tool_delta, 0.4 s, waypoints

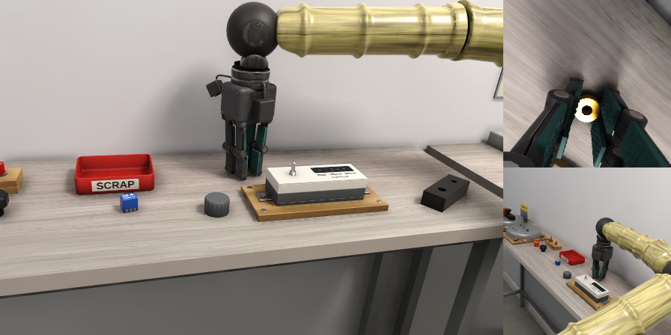R 9 313 725, 0 100 0, 77 0 63, 21. Camera 1183, 3 40 91, 100 -7 0

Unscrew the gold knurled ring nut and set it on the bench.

R500500500500500500520
